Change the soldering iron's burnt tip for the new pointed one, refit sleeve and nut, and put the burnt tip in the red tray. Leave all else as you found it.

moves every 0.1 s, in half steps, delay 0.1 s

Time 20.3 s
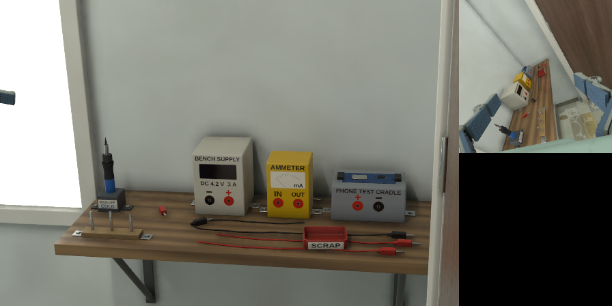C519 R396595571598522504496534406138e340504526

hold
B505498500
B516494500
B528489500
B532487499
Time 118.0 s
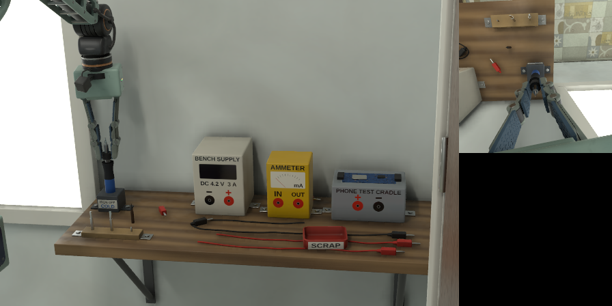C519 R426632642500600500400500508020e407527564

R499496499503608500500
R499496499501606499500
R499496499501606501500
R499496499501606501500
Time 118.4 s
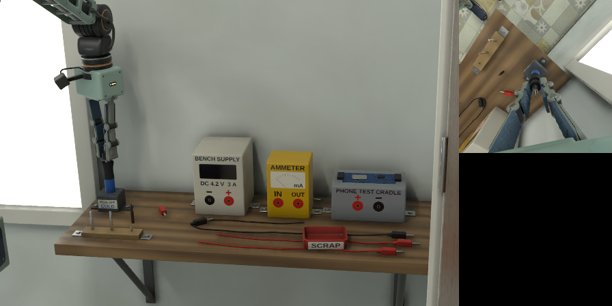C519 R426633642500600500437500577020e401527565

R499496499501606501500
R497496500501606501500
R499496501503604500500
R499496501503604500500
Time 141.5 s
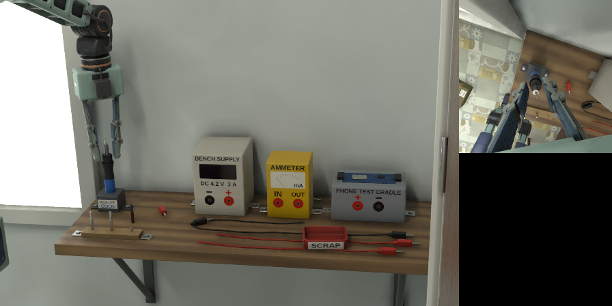C519 R426633642500600500594500535031e390531569

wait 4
R500502500
hold
hold
hold
R501474499
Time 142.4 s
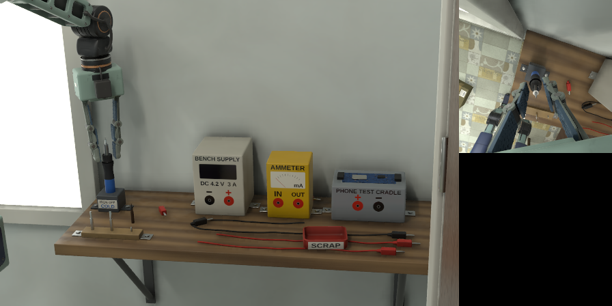C519 R426633642500600500594500535031e390531569

R501448499
R501428499
R502428493501502501500
R518450472511514500500
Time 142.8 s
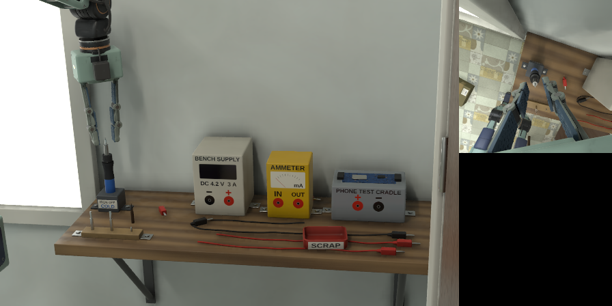C519 R427620641500600501594500535031e389525565

R536478448521526499500
R545498432527532499500
R544512430528532501495
R542526434528532503500
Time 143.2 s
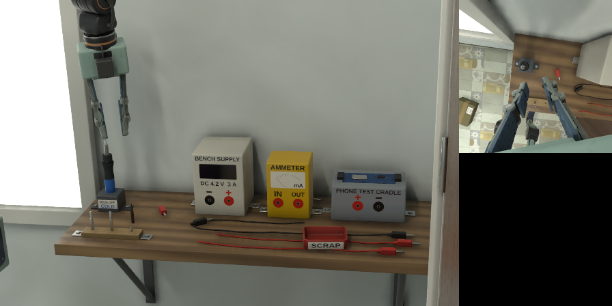C519 R434618630502599517599495516031e388511556

R538540441530530505500
R526566461528524503500
R513584482524516502500
R506572494517510500500
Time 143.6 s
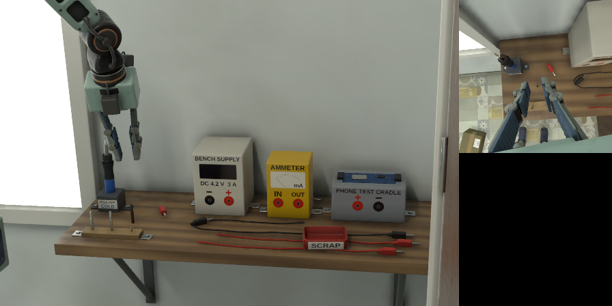C519 R440629620504593538600497495026e396502546

R503552497513508502500e562514496
R500540500510504502500e559516496
R499542501508504500500e575520486
R497538497507504502500e564522489
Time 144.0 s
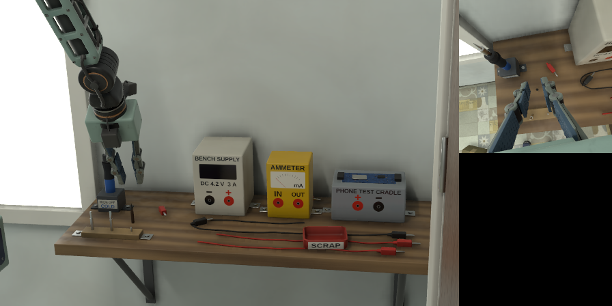C519 R441640620506588546599498490026e411505545

R497530494506502503500e530518502
R499526499506502503500e495516521
R501524501506502500500e472516532
R503514503
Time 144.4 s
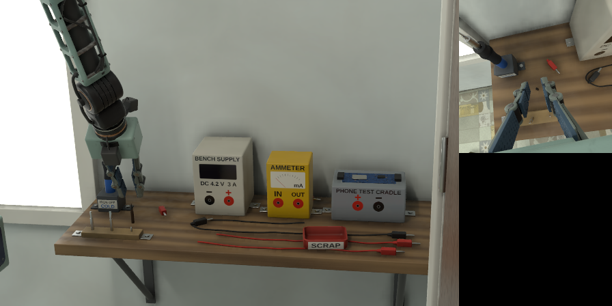C519 R440647620506586550599501487026e418510545

hold
hold
hold
R493520501503500500496
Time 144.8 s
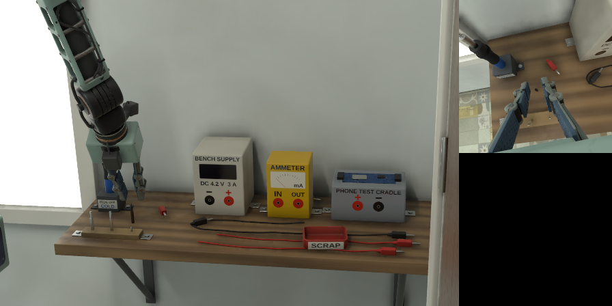C519 R441648620507586551599500487026e416511548

R491540503
R494548503
R499542501
R500526500
